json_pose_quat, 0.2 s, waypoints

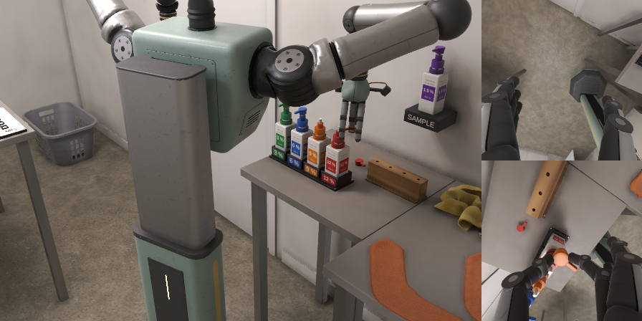R 413 -261 1073, 1 0 -100, -97 -25 -1, 20, tips 0 -21 144, 23 77 146, 0 17 146, -23 77 145. L 442 427 1158, 0 0 -100, 0 -100 0, 126, tips 0 76 145, 23 -74 147, 0 -74 147, -23 -74 147. Base. Camera -917 -717 1720, 74 47 -48, 53 -85 -3
{"right": {"position": [0.413, -0.261, 1.073], "rotation": [0.002, -0.790, 0.613, -0.004], "gripper": 0.020, "thumb": [0.000, -0.021, 0.144], "index": [0.023, 0.077, 0.146], "middle": [0.000, 0.017, 0.146], "ring": [-0.023, 0.077, 0.145]}, "left": {"position": [0.442, 0.427, 1.158], "rotation": [0.000, 1.000, 0.000, -0.001], "gripper": 0.126, "thumb": [0.000, 0.076, 0.145], "index": [0.023, -0.074, 0.147], "middle": [0.000, -0.074, 0.147], "ring": [-0.023, -0.074, 0.147]}, "base": [0.000, 0.000, 0.000]}

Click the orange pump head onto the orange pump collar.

{"right": {"position": [0.423, -0.220, 1.103], "rotation": [0.002, -0.793, 0.610, -0.001], "gripper": 0.007, "thumb": [0.000, -0.007, 0.139], "middle": [0.000, -0.004, 0.137]}, "left": {"position": [0.442, 0.426, 1.158]}}
